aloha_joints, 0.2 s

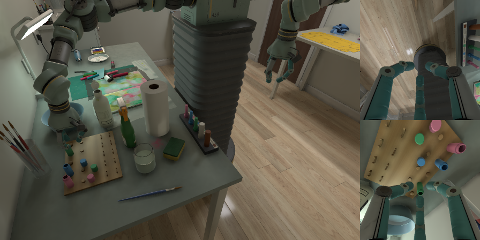R joints 61 84 -96 62 -101 67 -135, 299 -736 109, -3 -11 -99, 9 -99 10, 31, tips 0 -24 146, 21 12 147, -20 12 146. L joints 98 20 -103 111 -114 93 -15, 427 43 271, -1 0 -100, 24 -97 0, 28, tips 0 22 147, 19 -11 147, -19 -11 146. Torso joints 457. Base. Camera 936 -566 648, -71 30 -64, 39 92 0
[1.718, 0.356, -1.806, 1.932, -1.983, 1.615, -0.256, 0.19, 0.000, 0.022, 0.147, 0.019, -0.011, 0.147, -0.019, -0.011, 0.146, 1.067, 1.463, -1.678, 1.084, -1.757, 1.165, -2.362, 0.22, 0.000, -0.024, 0.146, 0.021, 0.012, 0.147, -0.020, 0.012, 0.146, 0.457, 0.000, 0.000, 0.000]

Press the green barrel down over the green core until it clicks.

[1.718, 0.356, -1.807, 1.931, -1.983, 1.615, -0.258, 0.20, 0.000, 0.022, 0.147, 0.020, -0.011, 0.146, -0.019, -0.011, 0.146, 0.984, 1.467, -1.690, 0.984, -1.619, 1.082, -2.449, 0.22, 0.000, -0.024, 0.146, 0.020, 0.012, 0.146, -0.020, 0.012, 0.146, 0.457, 0.000, 0.000, 0.000]
